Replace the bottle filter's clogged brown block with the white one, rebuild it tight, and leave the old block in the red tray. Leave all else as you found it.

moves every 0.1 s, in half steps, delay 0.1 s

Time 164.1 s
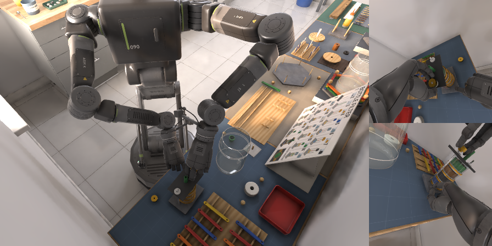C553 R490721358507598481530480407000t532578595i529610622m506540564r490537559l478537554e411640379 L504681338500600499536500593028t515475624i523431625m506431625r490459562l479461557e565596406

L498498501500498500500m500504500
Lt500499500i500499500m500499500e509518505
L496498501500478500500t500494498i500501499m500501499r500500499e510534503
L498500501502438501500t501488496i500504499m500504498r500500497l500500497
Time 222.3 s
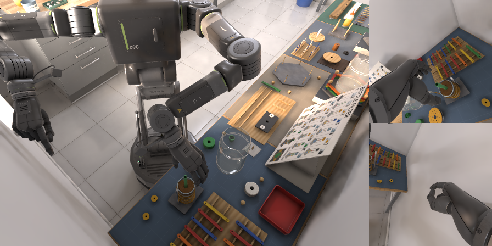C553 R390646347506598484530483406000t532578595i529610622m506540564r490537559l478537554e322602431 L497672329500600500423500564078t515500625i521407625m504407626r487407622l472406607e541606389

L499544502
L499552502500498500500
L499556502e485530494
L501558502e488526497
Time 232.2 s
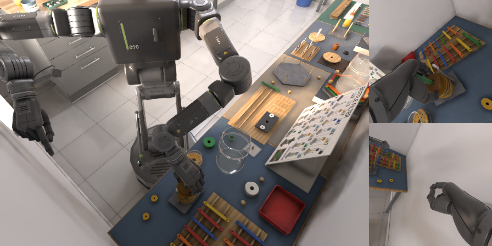C553 R390646347506598484530483406000t532578595i529610622m506540564r490537559l478537554e322602431 L497697329500600500423500564048t515486624i521421625m504423625r487426622l472425609e537620389

L501486502r500503500l500502500e499486498
L502472501l500502500
L502454501
L501442502
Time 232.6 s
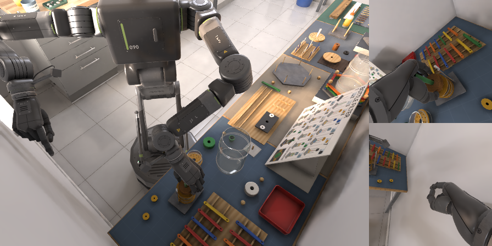C553 R390646347506598484530483406000t532578595i529610622m506540564r490537559l478537554e322602431 L497694329500600500423500564048t515486624i521422625m503424625r487429622l472427609e538616388

L501438502
L503438503
L501436502e506462502
L501436502
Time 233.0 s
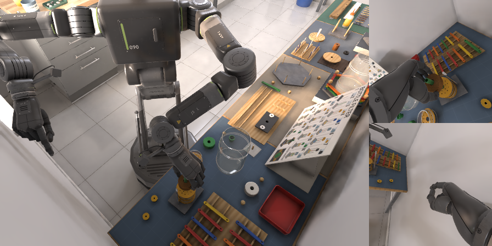C553 R390646347506598484530483406000t532578595i529610622m506540564r490537559l478537554e322602431 L497682329500600500423500564048t515486624i521422625m503424625r487430622l472427609e540610389

L501436502
L506440502
L527448499
L553462496
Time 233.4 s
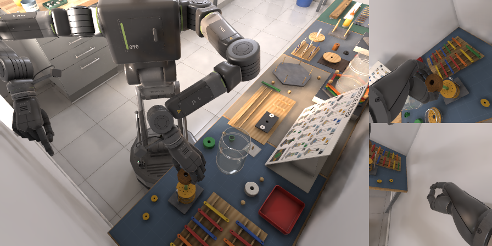C553 R390646347506598484530483406000t532578595i529610622m506540564r490537559l478537554e322602431 L497670329500600500423500564048t515486624i521422625m503424625r487430622l472427609e542604390

L583484492500502500500e555486527
L603506489500504500500e560496531
L611526487e563506536
L607534488500504500500
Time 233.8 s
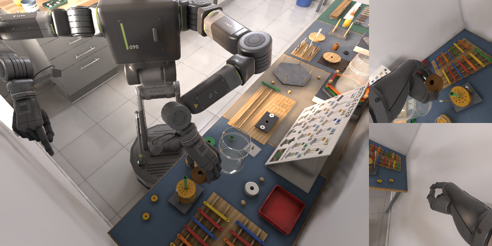C553 R390646347506598484530483406000t532578595i529610622m506540564r490537559l478537554e322602431 L514668327500600500424500565048t515486624i521422625m503424625r487430622l472427609e554603396

L603542489
L601544488500502500500
L600548490500502500500
L601548488498504499500e532522525
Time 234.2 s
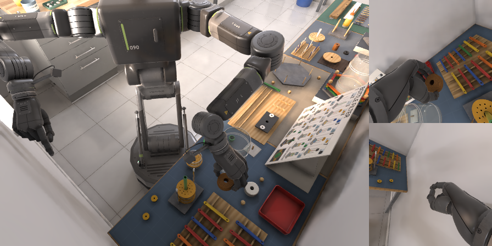C553 R390646347506598484530483406000t532578595i529610622m506540564r490537559l478537554e322602431 L534677324500600500425500566048t515486624i521422625m503424625r487430622l472427609e563608402

L601548488e529522524
L598548489498504501500e523520521
L600550490
L601546488498502499500
